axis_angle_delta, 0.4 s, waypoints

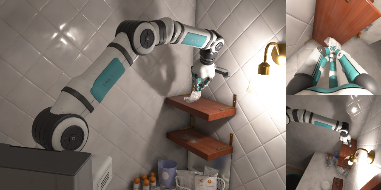R 745 -329 1399, 49 19 -85, -40 91 -3, 6, tips 0 -10 147, 7 -3 150, 9 7 152, -7 8 152, -13 -1 152. Camera -664 -382 1750, 94 21 -27, 22 -98 1

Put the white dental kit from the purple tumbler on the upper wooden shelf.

position: 0.0 -3.5 -4.0; rotation: -0.17 0.85 -0.50 2.4; gripper: 1.3; thumb: 0.0 1.5 -0.9; index: -2.5 0.9 -1.6; middle: -2.1 -2.2 -1.7; ring: 1.8 -2.3 -1.7; little: 2.9 0.5 -1.8
